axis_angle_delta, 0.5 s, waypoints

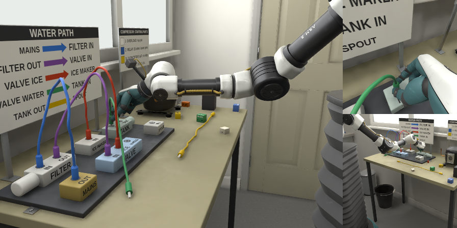R 543 -616 78, 60 14 -79, 26 -96 3, 2, tips 15 35 124, 16 58 125, 7 45 62, -10 43 56, -22 42 51. Base. Camera 547 388 353, -19 -95 -26, -98 20 0

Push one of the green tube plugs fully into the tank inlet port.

position: 0.1 0.3 -1.5; rotation: 0.55 0.83 -0.08 0.2; gripper: 0.0; thumb: 0.5 3.9 -2.1; index: 0.8 -3.9 -2.4; middle: 0.0 0.0 0.0; ring: 0.0 0.0 0.0; little: 0.1 -0.1 0.1
base: 0.0 0.0 0.0
